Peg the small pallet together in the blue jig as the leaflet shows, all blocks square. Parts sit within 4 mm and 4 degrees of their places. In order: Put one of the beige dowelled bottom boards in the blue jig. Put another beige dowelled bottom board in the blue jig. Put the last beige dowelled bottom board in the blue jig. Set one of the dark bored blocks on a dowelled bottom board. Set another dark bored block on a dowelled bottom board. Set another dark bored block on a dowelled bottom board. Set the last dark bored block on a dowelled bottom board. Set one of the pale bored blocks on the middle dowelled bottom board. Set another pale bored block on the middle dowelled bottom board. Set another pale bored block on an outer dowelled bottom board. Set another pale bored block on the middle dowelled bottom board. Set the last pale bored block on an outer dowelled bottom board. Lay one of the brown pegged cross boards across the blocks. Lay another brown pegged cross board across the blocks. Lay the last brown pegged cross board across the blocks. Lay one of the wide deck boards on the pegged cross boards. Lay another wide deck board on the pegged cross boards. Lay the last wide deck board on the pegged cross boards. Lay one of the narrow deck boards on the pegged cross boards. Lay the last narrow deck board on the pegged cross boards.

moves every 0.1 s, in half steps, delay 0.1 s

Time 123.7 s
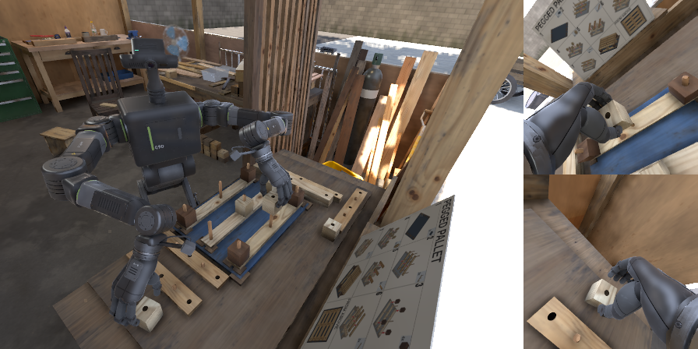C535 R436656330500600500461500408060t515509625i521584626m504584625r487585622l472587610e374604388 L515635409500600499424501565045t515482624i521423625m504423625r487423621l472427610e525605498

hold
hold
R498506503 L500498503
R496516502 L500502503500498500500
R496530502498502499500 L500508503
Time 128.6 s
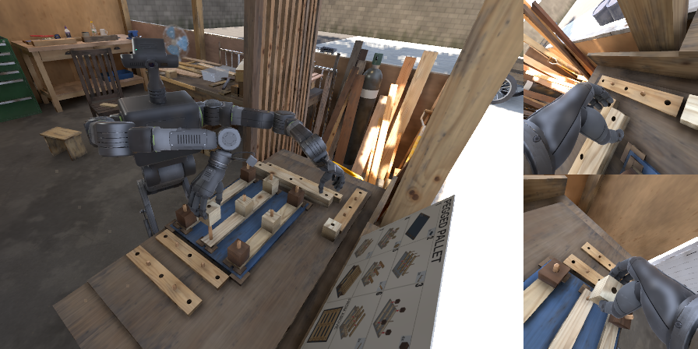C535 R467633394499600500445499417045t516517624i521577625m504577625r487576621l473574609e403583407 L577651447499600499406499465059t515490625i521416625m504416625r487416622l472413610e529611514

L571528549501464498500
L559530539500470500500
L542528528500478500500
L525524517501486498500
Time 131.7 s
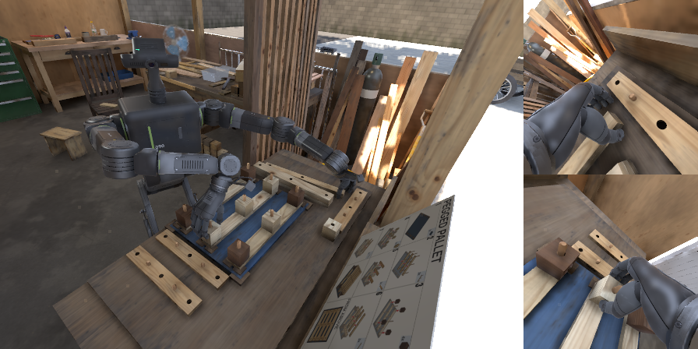C535 R467656393499600500445499417045t515518624i520577625m504577625r488577622l473574609e404597403 L601671468500600500422500438059t515490625i521416625m504416625r487416622l472413610e528618513

L520494542
L513496528
R497498500 L504494514
L499490504
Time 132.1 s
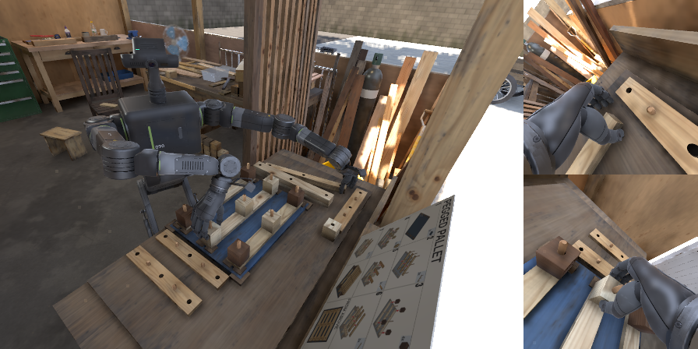C535 R467657393499600499445499417045t515518624i520577625m504577625r488577622l473574609e404598403 L606671476500600500422500438059t515490625i521416625m504416625r487416622l472413610e529617517

L495474496
L492460494t500501500i500499500m500499500r500499500
L490444490500504500500
L487438484500508500500
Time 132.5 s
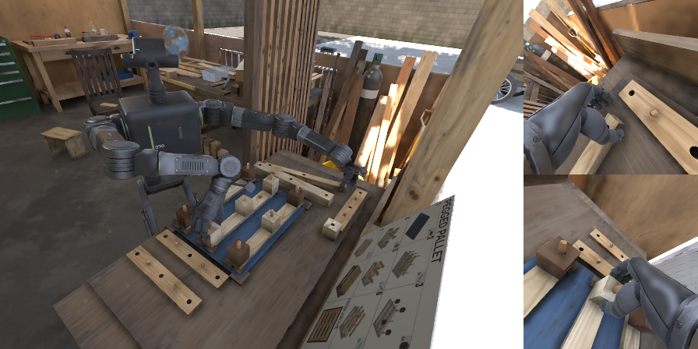C535 R467657393499600499445499417045t515518624i520577625m504577625r488577622l473574609e404598403 L605668476500600500422500438059t515490625i521416625m504416625r487415622l472413610e529616517

L480442467500518500500
L471454449500528500500
L464468433500538500500
L460476425500542500500
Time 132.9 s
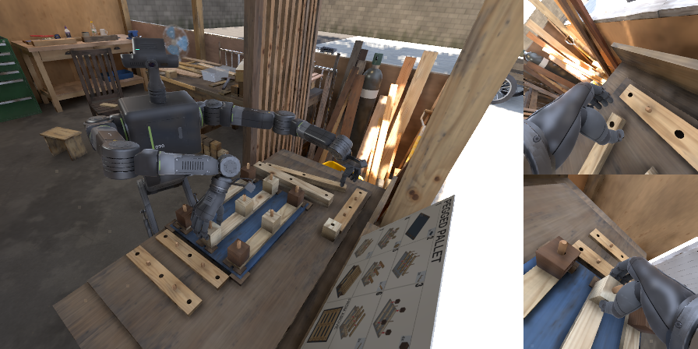C535 R467657393499600499445499417045t515518624i520577625m504577625r488577622l473574609e404598403 L603658470500600500416500446060t515491625i521416625m504415625r487415622l472413610e530613518

L458484421500544500500e500496487
L455488418500544500500e498494486
L455490421500544500500e499496482
L458490421500544500500e496496482
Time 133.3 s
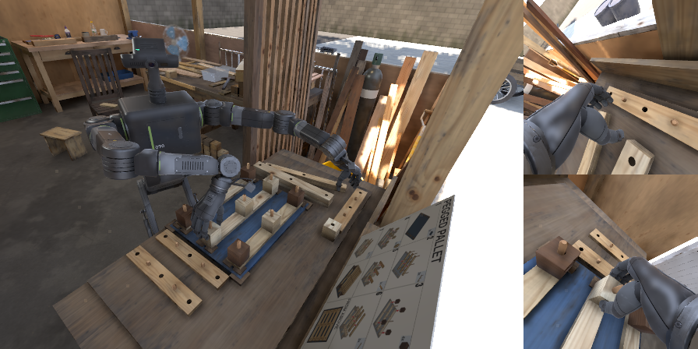C535 R467657393499600500445499417045t515518624i520577625m504577625r488577622l473574609e404598403 L595655456500600501404500472060t515491625i521416625m504415625r487415622l472413610e529612516

L458490421499544502500
L457490420499544502500
L457490422500544500500
L455490421498544499500
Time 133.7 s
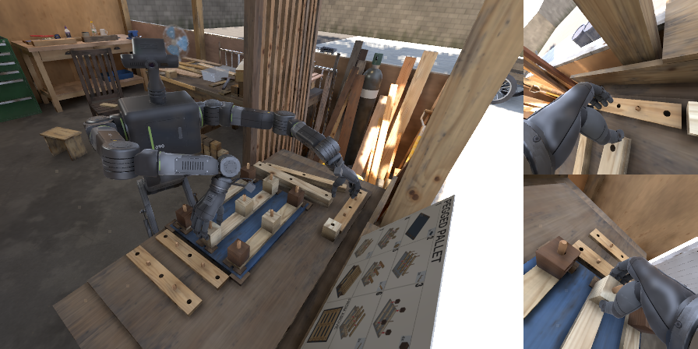C535 R467657393499600499445499417045t515518624i520577625m504577625r488577622l473574609e404598403 L588654440500600501400500500060t515491625i521416625m504415625r487415622l472413610e529611512

Rt501523495m501493499r499497499 L458490421498544499500
L457492420499546502500
L458492421500546500500
L455494421500544500500
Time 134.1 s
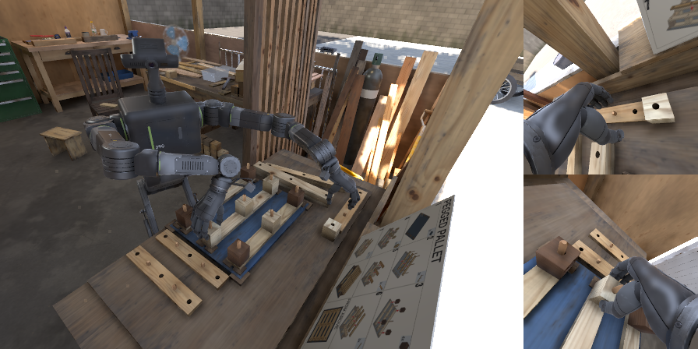C535 R467657393499600499445499417045t515518624i520577625m504577625r487577622l473574609e404598403 L579652423499600501406499533060t515491625i521416625m504415625r487415622l472413610e527612505

L459500426498540499500
L464508436500536500500
L475516455500526500500
L484516472500516500500
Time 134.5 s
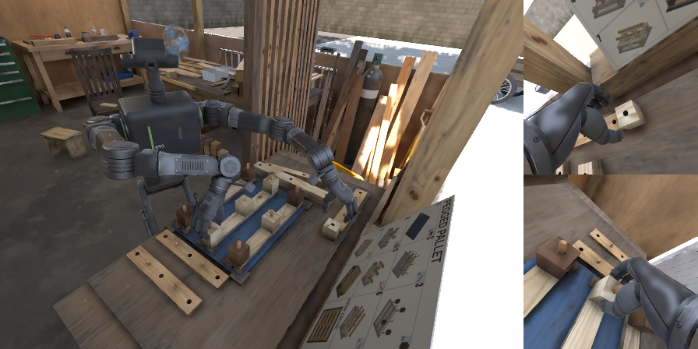C535 R467657393499600499445499417045t515518624i520577625m504577625r487577622l473574609e404598403 L573653411500600501416499554060t515491625i521416625m504415625r487415622l472413610e525612499

L490512490
Le499496502
hold
L497496500498500499500
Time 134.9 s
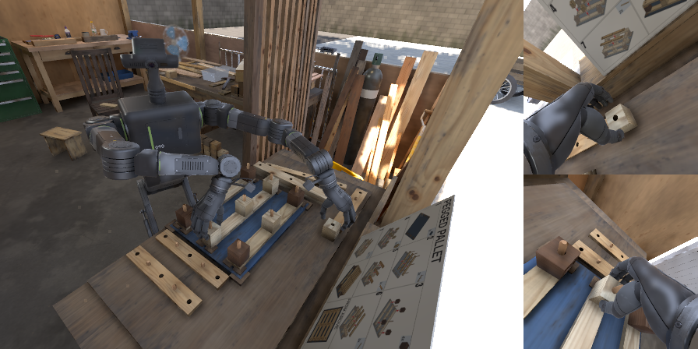C535 R467657393499600499445499417045t515518624i520577625m504577625r487577621l473574609e404598403 L571656407500600501420499560060t515491625i521416625m504415625r487415622l472413610e524613496

L497498500
hold
Rt500511498i500494499m500496499r500499500 L499502502
R497496500t501500500i500500501m500499500r500499500 L499510502
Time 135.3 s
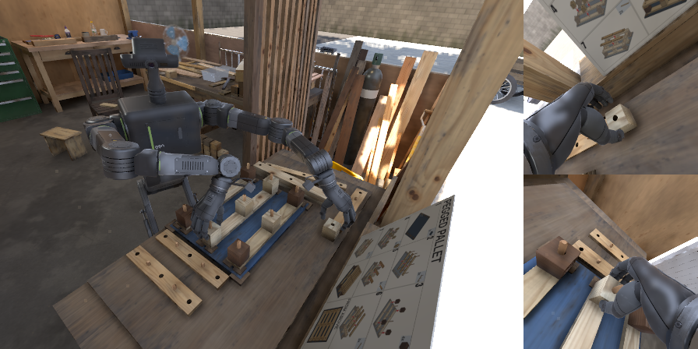C535 R467657393499600499445499417045t515518624i520577625m504577625r487577621l473574609e404598403 L571656407500600500420500560060t515491625i521416625m504415625r487415622l472413610e524613497

Rt500499500i500501500m500501500r500501500l500501500 L499522502499502502500
R497494500t500499500i500502500m500502500r500502500l500502500 L500530500
R496486502t500499500m500503500r500503500l500503500 L500530500
R496472502t500498500i500503500m500503500r500503500l500504500 L497520500
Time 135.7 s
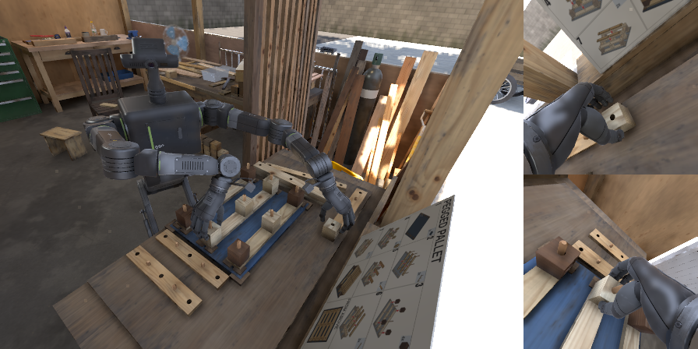C535 R467656393499600499445499417049t516515624i520579626m504579626r487578622l473575609e404597403 L571661407499600500420500560060t515491625i521416625m504415625r487415622l472413610e524616497

R490452500t500494500i500505500m500505500r500506500l500508500e493468502 L496510502t500495500i500505500m500506500r500506500l501504500
R481434498t499493500i500505500m500505500r500506500l500508500e488438506 L498500503t500489500i500511500m500511500r500511500l501510500
R464422494e466412504 Lt500495500i500502500m500501500r500506500l500506499
R439422490t500498500r501502500l500503500e446398501 Lt501483497i500507499m500503499r500504500l500504499
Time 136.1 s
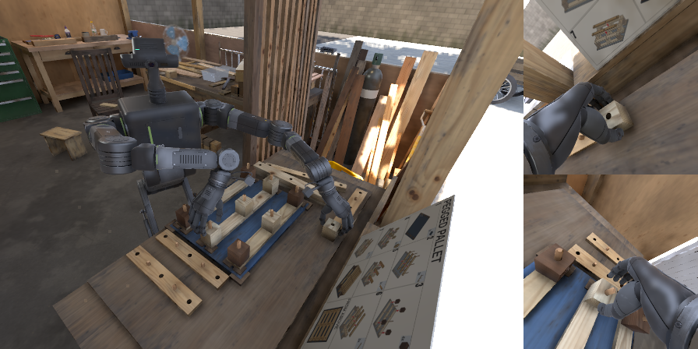C535 R465647393499600499445499417061t515509624i520585626m504585626r487585622l473584609e401587404 L571663407499600500420500560047t515485625i521422626m504422625r487422622l473420610e524616497

R414432486l500503500e424398496 Lt502469492i500514497m500506498r500504499
R392450481e404422483 L496496499t503462488i499521496m500510498r501506499
R382462478i501500500e392436481 L496486499t502465489r501507499
R373470476501502498500e386446483 L496474499t502463487i500524494m500513497l500504500
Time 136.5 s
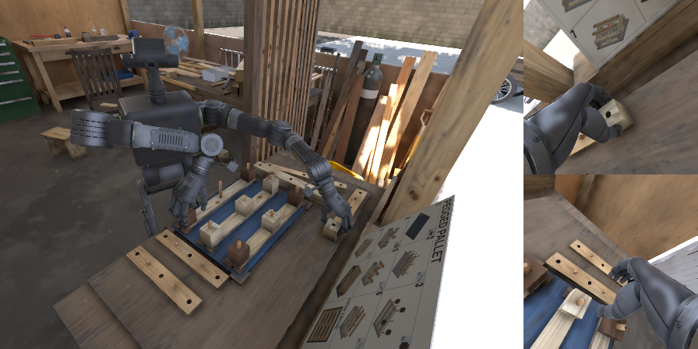C535 R452636391500600499445499417062t515508624i520585626m504585626r488586622l473588609e389573403 L571663408499600500420500560044t516481624i521422625m504422625r487423621l473422609e524616497

R372472478e380458487 L486460504498504499500t501466489i500523495m500512498r500506499
R371472479e376474486 L476446511498510499500t501469491i500520496m500511498r500505499
R377474481502500501500 L454442520500520500500t500473492i500517497m500509498
R390476481 L433442526500528500500t500476494i500514498m501507498r501504499
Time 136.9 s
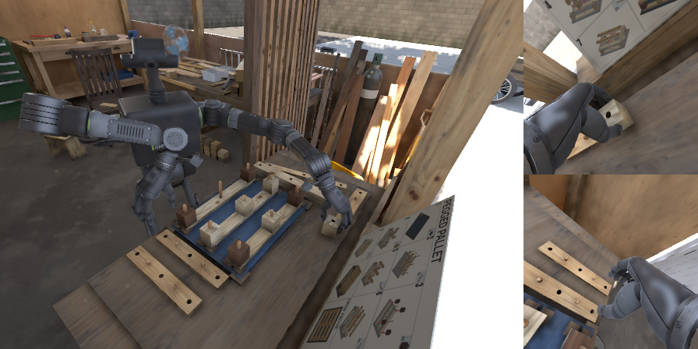C535 R425631386501600500444500417062t515508624i521585626m504585626r488586622l473588609e360564399 L568656408500600499423500564044t516481624i521422625m504423625r487424621l473426609e526613501

R410482485 L414448534500536500500t499480495i500513498
R432486487 L403454538500542500500t499481496i500512498m500506499r500503500
R459490493 L398458539500544500500t499482496m500505499
R480494497 L394462541502546501500t499481496
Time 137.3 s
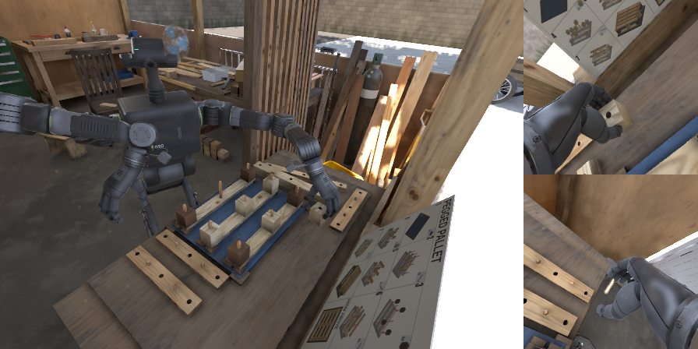C535 R409628383500600500444500417062t515508624i521585626m504585626r488586622l473588609e345565399 L553646415500600499440501580045t516482624i521422625m504423625r487423622l473426609e529612514

L395462542502544501500t500478495i499513498m500506499e507488549
L396462540502544501500t500475495i499514498m500507499r501504499e505486545
L395460539502546501500t500474494i500515498e503486541
L395460539500546503500
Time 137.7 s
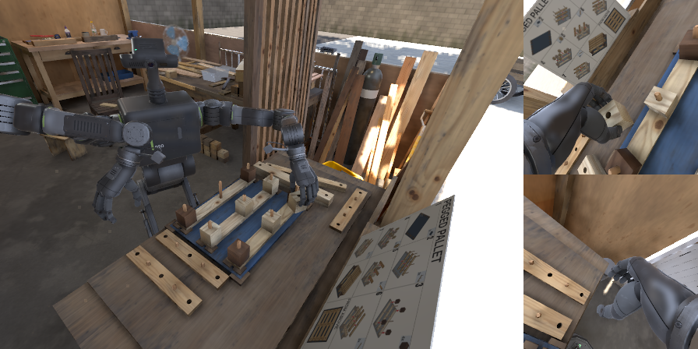C535 R408627383500600500444500417062t515508624i521585626m504585626r488586622l473588609e345565399 L536641421501600500462501592045t516482624i521423625m504423625r487423622l473426609e530610521

L394462541500546503500t500475494
L395464542500544500500
L394466541500546500500t500477495i499514498
L394470541502546501500
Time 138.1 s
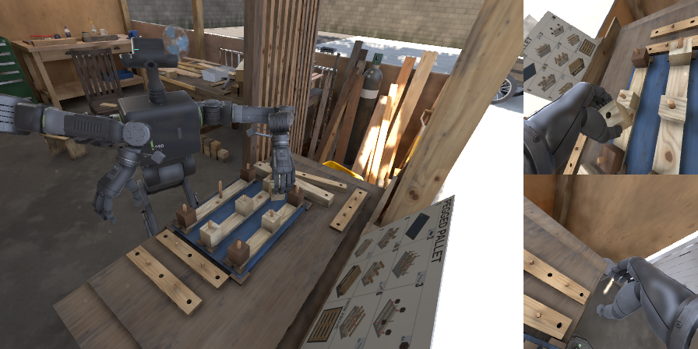C535 R408627383500600500444500417062t515508624i521585626m504585626r488586622l473588609e345565399 L517634429500600500490500600044t515482624i521423626m504423625r488423622l473426609e530609527

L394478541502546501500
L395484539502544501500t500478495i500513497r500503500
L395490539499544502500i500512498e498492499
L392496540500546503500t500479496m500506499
